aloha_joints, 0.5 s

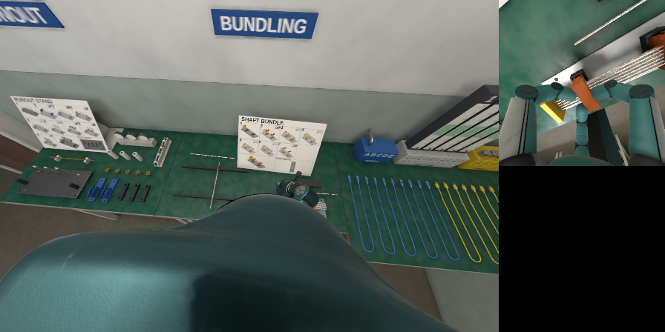R joints 28 -5 110 37 -88 115, 370 -79 857, 1 0 -100, -76 -65 0, 23, tips 0 -18 135, 20 12 136, -15 9 135. Torso joints 764. Base. Camera 92 17 1640, 46 13 -88, 27 -96 0
[0.487, -0.090, 1.916, 0.644, -1.532, 2.013, 0.15, 0.000, -0.018, 0.135, 0.020, 0.012, 0.136, -0.015, 0.009, 0.135, 0.764, 0.000, 0.000, 0.000]

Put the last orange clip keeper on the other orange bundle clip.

[0.487, -0.137, 1.932, 0.645, -1.512, 1.997, 0.05, 0.000, -0.014, 0.133, 0.010, 0.006, 0.131, -0.010, 0.006, 0.131, 0.764, 0.000, 0.000, 0.000]
